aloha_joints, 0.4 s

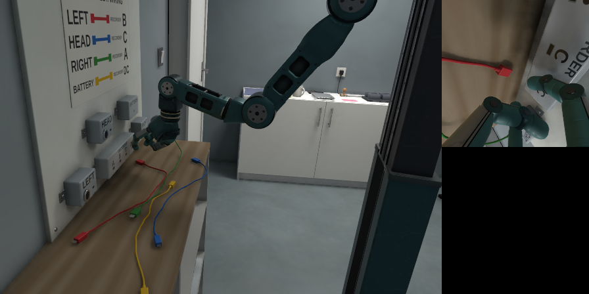R joints -1 27 79 0 -103 14, 634 -13 62, 67 -15 -72, 71 -17 69, 40, tips 0 30 106, 24 14 153, -23 13 152. Torso joints 792. Base. Camera 128 901 455, 25 -91 -35, -96 -28 6
[-0.022, 0.475, 1.378, -0.007, -1.790, 0.246, 0.27, 0.000, 0.030, 0.106, 0.024, 0.014, 0.153, -0.023, 0.013, 0.152, 0.792, 0.000, 0.000, 0.000]

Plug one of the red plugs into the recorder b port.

[-0.029, 0.497, 1.288, -0.015, -1.739, 0.274, 0.27, 0.000, 0.030, 0.106, 0.024, 0.014, 0.152, -0.023, 0.013, 0.152, 0.792, 0.000, 0.000, 0.001]
